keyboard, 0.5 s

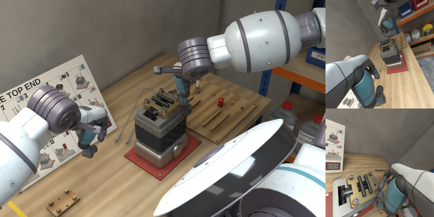R 50 738 922, -1 100 -1, -3 1 100, 0, tips 23 45 134, 29 71 136, 9 56 79. L -193 738 718, -1 100 0, -27 0 -96, 12, tips 24 -35 134, 26 -81 136, 9 -54 93. Base. Camera 1786, -1 65 76, 100 1 0

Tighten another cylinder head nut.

R> z2 thumb -7 -12 5 index -1 13 5 B 0 0 0.1
